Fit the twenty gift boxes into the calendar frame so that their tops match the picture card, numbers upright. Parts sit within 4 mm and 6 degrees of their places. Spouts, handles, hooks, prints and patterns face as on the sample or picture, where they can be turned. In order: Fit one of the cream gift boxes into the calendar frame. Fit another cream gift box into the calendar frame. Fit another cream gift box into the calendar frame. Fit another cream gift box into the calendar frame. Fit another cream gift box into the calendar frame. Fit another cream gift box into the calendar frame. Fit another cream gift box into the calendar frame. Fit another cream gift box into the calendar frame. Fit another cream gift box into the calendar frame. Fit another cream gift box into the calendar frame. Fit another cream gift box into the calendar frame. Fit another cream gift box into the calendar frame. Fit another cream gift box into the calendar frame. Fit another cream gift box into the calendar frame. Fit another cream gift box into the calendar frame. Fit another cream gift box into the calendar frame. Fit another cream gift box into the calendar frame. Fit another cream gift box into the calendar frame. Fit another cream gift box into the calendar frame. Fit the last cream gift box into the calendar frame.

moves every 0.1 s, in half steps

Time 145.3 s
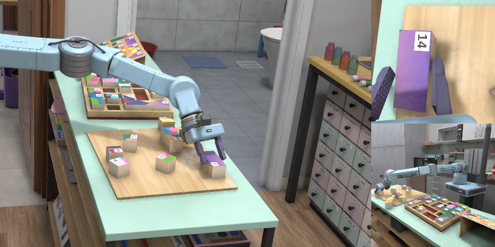C523 R532685620537574444417501445051e436637673

hold
R500500500501500502483
hold
hold
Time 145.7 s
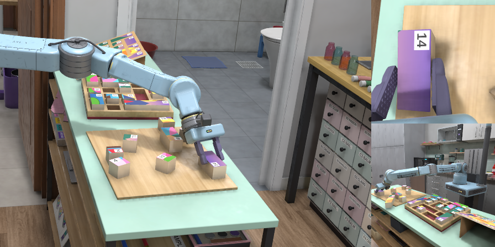C523 R532685620537575444417500445041e436637672

hold
R500502500
hold
R500502500500500500494
hold
